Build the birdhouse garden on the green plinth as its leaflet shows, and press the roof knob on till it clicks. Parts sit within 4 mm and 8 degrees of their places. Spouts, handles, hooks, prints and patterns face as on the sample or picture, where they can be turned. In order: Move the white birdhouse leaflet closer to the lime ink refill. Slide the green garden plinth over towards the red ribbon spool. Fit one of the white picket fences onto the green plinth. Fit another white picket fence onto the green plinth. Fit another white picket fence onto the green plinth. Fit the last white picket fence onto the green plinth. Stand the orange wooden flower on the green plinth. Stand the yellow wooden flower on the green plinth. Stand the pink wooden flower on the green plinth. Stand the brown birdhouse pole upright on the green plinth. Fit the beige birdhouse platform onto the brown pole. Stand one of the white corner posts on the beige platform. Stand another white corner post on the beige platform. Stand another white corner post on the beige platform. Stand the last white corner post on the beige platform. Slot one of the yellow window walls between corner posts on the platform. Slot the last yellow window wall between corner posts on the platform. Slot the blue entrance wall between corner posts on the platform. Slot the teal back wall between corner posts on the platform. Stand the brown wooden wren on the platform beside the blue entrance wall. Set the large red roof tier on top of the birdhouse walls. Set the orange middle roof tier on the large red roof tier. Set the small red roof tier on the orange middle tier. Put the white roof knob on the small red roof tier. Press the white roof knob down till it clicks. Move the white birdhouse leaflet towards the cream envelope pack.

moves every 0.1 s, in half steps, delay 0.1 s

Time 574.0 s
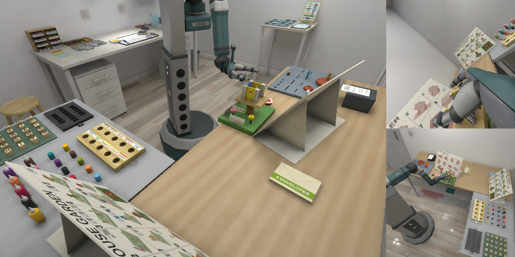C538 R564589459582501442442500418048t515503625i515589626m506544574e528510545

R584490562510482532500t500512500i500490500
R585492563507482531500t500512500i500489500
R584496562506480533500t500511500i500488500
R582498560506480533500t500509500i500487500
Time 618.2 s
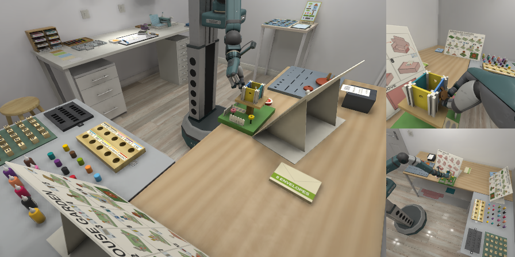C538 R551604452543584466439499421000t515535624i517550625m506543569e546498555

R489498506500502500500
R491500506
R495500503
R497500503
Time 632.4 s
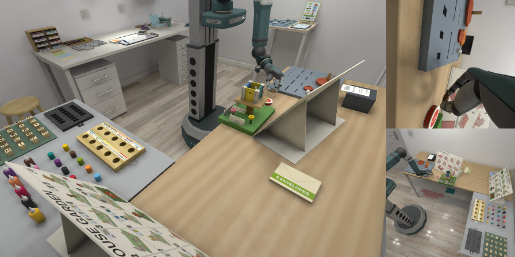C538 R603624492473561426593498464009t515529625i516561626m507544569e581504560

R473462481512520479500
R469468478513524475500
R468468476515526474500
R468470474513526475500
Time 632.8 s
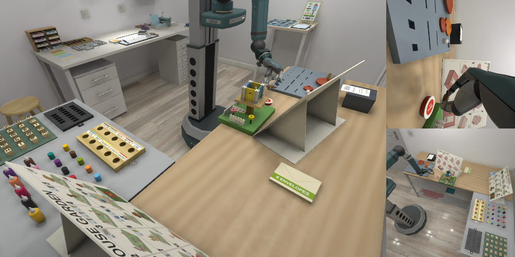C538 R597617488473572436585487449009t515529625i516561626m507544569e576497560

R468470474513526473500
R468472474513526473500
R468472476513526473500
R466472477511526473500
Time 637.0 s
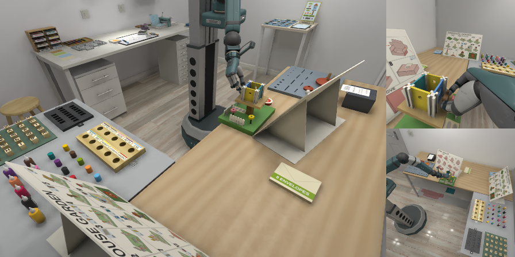C538 R551605452544581461436498423009t515529625i516561626m507544569e546499555

R500508500
R500508502
R500510502
R500514500
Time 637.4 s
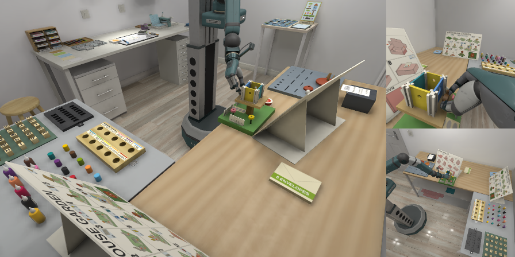C538 R551606453544581461436498423008t516529625i516561626m507544569e546500555

R500514498
R500508500
R500504502t500504499i501496499m500500499
Ri500498499
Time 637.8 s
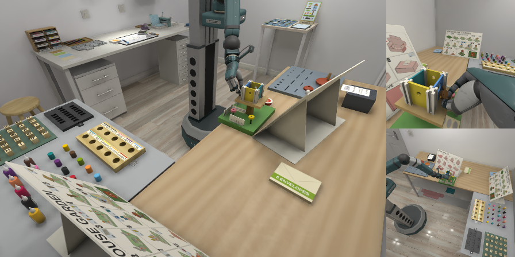C538 R551608452544581461436498423001t516534624i516556625m507544569e546501554

hold
hold
hold
R493496504
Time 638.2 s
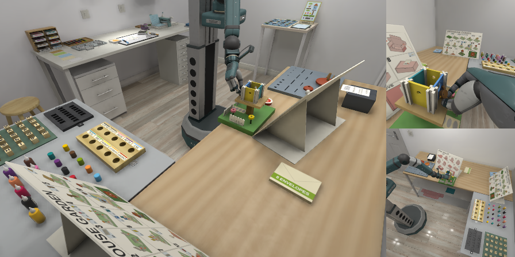C538 R551608452544581461436498423000t516535623i516555624m507544568e546501554

R485490507500502500500
R487474507
R493462506
R497454503
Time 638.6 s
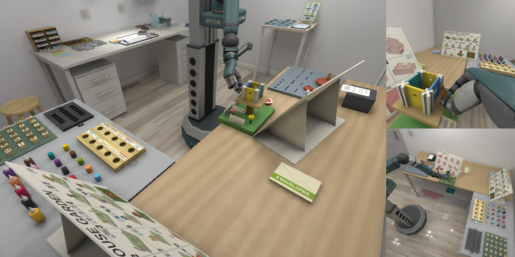C538 R549604454544581461435498424000t516535623i516555624m507544568e545497556

R500450502500498502500
R511450506501492506500
R523454511501486512500
R532464518500478520500
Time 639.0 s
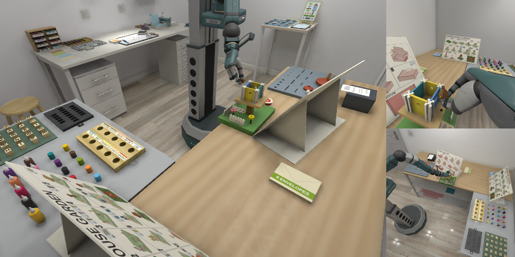C538 R551594455542583463440495421000t516535623i516555624m507544568e546489560

R537476521501474524500
R541486522501472524500
R542494524501472524500
R542500524500472527500
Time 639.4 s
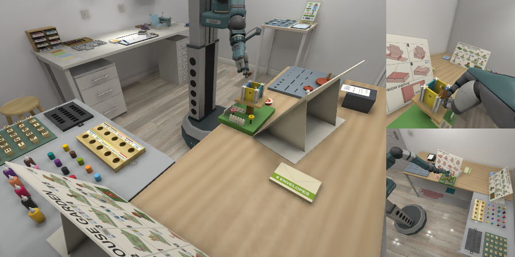C538 R558590460532590471458486410000t516535623i516555624m507544568e550484563

R542504524500470527500
R540512524500472527500
R540520524499472525500
R540524524497472525500
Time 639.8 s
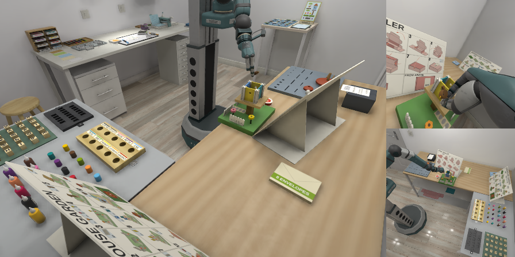C538 R566593465520595476481479404000t516535623i516555624m507544568e554483564

R538526525497470525500t499501500
R538526523497472525500
R538526523497472525500
R538526523497470525500
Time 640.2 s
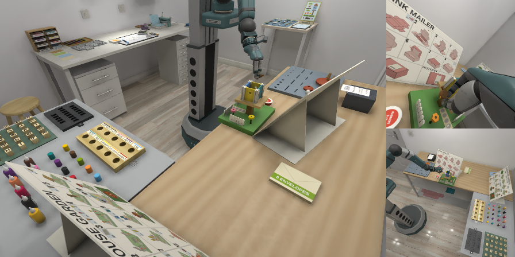C538 R573598470507597476506476403000t515535624i516555624m507544568e558484563

R538526523497470525500t500502500
R538526525497472525500
R536524525497472525500i500499500
R536524523495472526500i500498500
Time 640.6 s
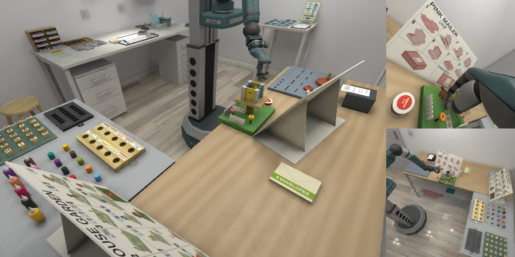C538 R580604475494596474531477408000t515535624i516555625m507544568e562486563

R535524521495472524500
R536526523495472524500t501502499
R536526523495470526500i501497499
R534526523493470526500t501503499
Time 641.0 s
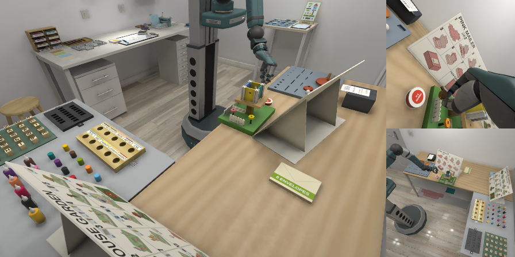C538 R587609480482593468554482418000t516536624i516555625m507544568e567488562

R535524521493470524500
R535526521493472524500
R536526523493472524500i500498500
R536526523493472524500
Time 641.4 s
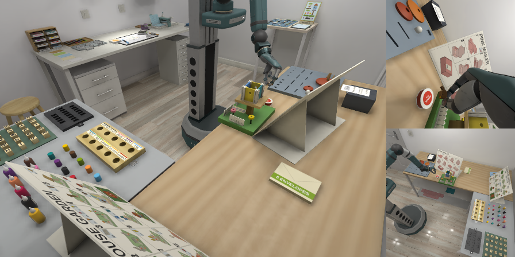C538 R593614484474587458573489432000t516536624i517555625m507544568e571491562

R535526521493472524500
R533528522492472522500
R533532522492472522500
R528542518492476520500
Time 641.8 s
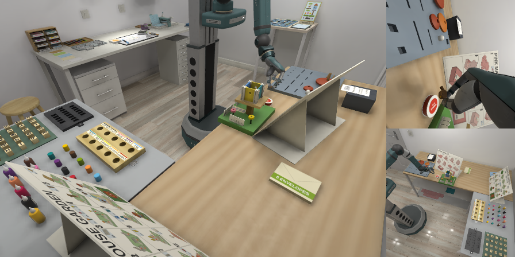C538 R600620488469579448586500449000t516536624i517555626m507544568e577496561

R521548514493482514500
R512544508497490507500
R505534503
R502520502
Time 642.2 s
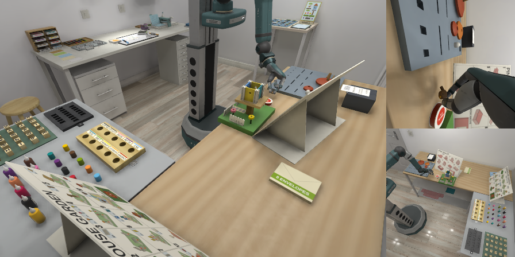C538 R603629490469576443590504457000t516536624i517555626m507544568e580503559

R502512502500500500500
hold
hold
hold
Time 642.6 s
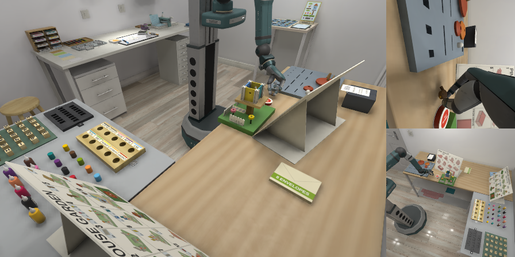C538 R603631490469576443590504457000t516536624i517555626m507544568e580505559

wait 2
R500504500
R500508500
R500510500
R500510500
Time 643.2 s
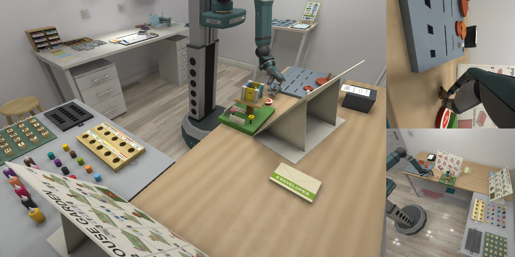C538 R603632490469576443590504457000t516536624i517555626m507544568e580506559

hold
hold
hold
Rt500501500i500498499
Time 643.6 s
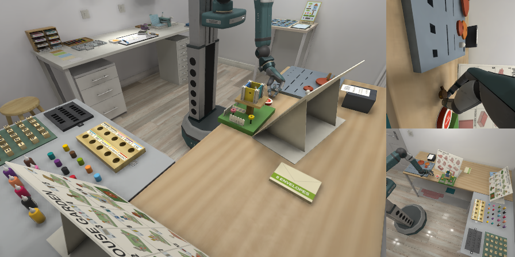C538 R603633490469576443590504457000t516536624i517555626m507544568e580506558

Rt500499500i500499500
Rt500498500i500502500
Rt500496500i500505500
Rt500489500i499514500m500500502
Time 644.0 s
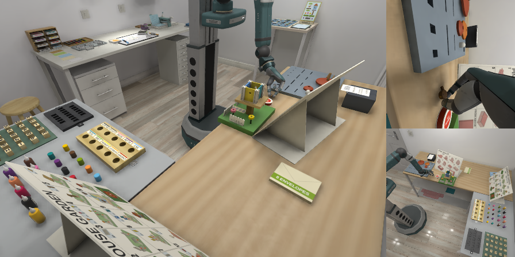C538 R603633490469576443590504457001t516534624i517556625m507544568e580506558

Rt500487500i499517500m500499503
Rt500490500i499513500m500499504
Rm500499503
Rm500500503
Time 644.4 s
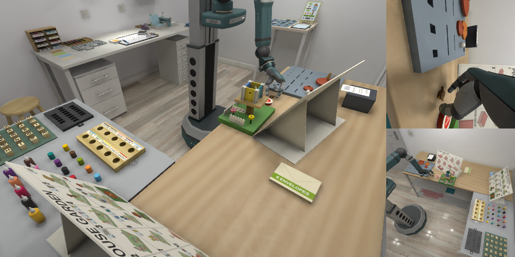C538 R603633490469576443590504457021t515522624i515572625m507543572e580506558

Rt500499501
hold
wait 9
R501504506490496502500
R503510512482490504500
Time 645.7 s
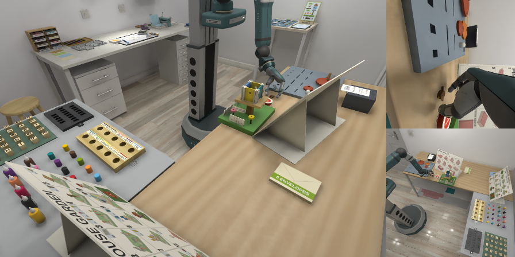C538 R603633490469575442590504457022t515521625i515573625m507543574e580507558

R503512516478488505500
R503512514477490505500
R501510512478490505500
R502508510484494503500
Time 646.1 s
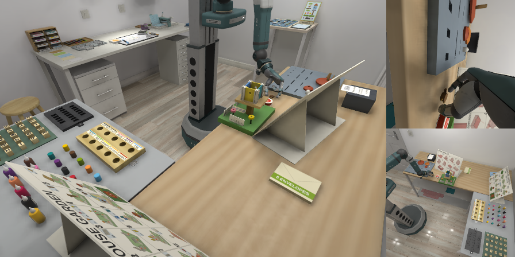C538 R604635492472564429593501464022t515521625i515573625m507543574e582513557

R501506506490496502500
R500502502494498501500
hold
R500500502
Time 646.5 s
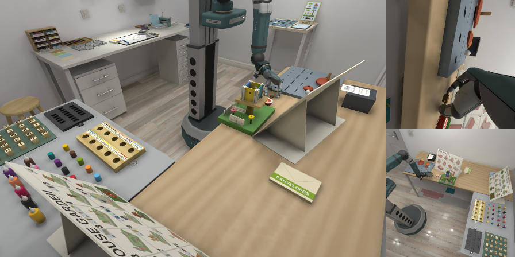C538 R604635493473559424594500467022t515521625i515573625m507543574e583515557

hold
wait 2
R500502500t500506500i500495500
hold
Rt500506500i500495500
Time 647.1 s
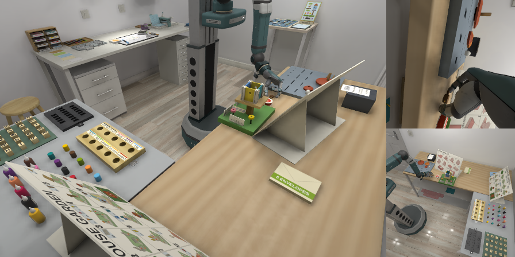C538 R604636493473559424594500467017t515524625i515570625m507543574e583515557

Rt500506500i500495500
Rt500506500i500495500
Rt500505500i500495500
Rt500506500i500494500
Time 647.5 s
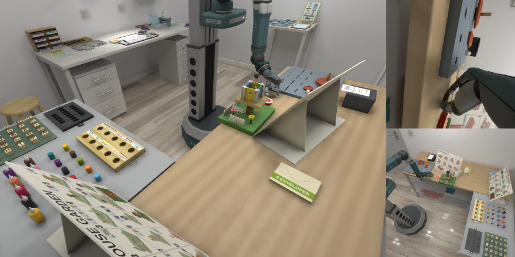C538 R604636493473559424594500467009t515530625i515565626m507543574e583515557

Rt501502499i500498499
Rt501505498i501495498m499500499
Rm500500497
hold
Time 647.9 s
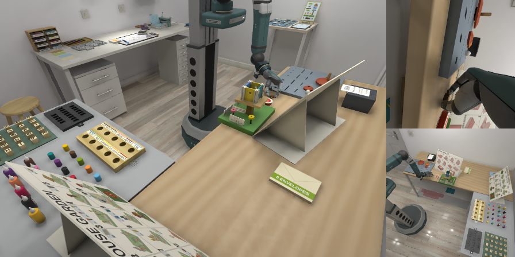C538 R604636493473559424594500467007t515531624i515564625m506543573e583515557

Rm500500497
Rm500500497
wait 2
R500492500
R500482500
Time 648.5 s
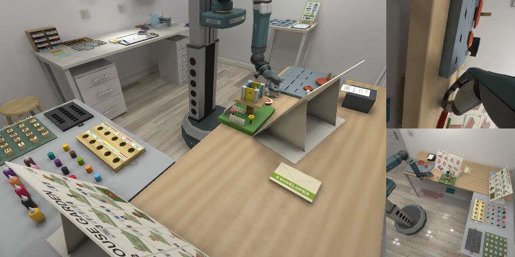C538 R604635493473559424594500467007t515531624i516563625m507543569e583514557

R500470500
R500460500
R497452497501504496500
R490448492504508491500
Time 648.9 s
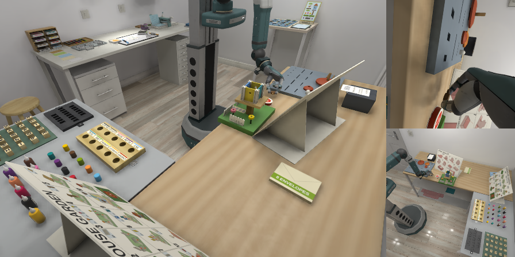C538 R604627493473560424594499466007t515531624i516563625m507543569e582507559

R481454486509514486500
R473462479512520479500
R471468478513524477500
R471472478515524474500
